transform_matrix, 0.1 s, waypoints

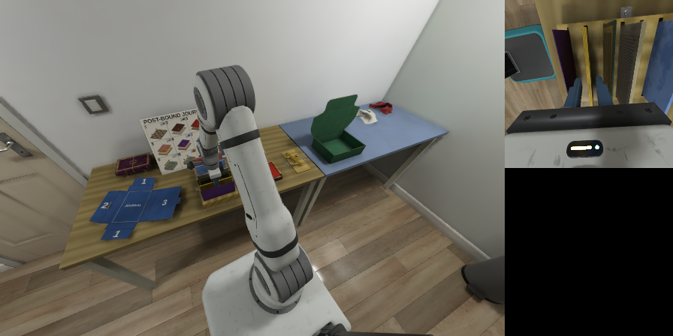R 536 37 110, 0 0 -100, 100 -8 0, 23. Base. Camera -5 114 758, 61 -31 -73, -45 -89 0
matrix: 0.077 0.997 -0.005 0.536 0.997 -0.077 0.000 0.037 0.000 -0.005 -1.000 0.110; gripper: 0.023
base: 0.000 0.000 0.000

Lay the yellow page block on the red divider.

matrix: 0.078 0.997 -0.002 0.536 0.997 -0.078 0.001 0.038 0.001 -0.002 -1.000 0.108
